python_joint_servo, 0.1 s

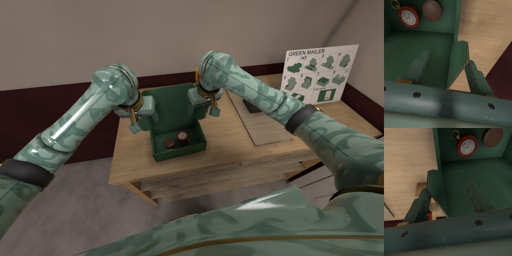R joints 57 33 -51 112 98 -127 93, 480 -143 186, 29 11 -95, -20 98 5, 62. L joints 59 18 -55 106 96 -134 103, 481 59 186, 29 -9 -95, 20 98 -4, 62. Torso joints 405. Base. Head -15 53. Camera 117 -19 573, 58 -16 -80, -26 -97 0
right.servo_j([1.000, 0.572, -0.894, 1.961, 1.712, -2.211, 1.630])
right.gripper.move(0.062)
left.servo_j([1.038, 0.319, -0.963, 1.844, 1.674, -2.333, 1.795])
left.gripper.move(0.062)
torso.move(0.405)
base.move(0.000, 0.000, 0.000)
head.move(-0.261, 0.925)

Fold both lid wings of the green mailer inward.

right.servo_j([1.018, 0.631, -0.785, 1.939, 1.830, -2.260, 1.338])
left.servo_j([1.071, 0.392, -0.870, 1.859, 1.797, -2.381, 1.532])
head.move(-0.260, 0.926)
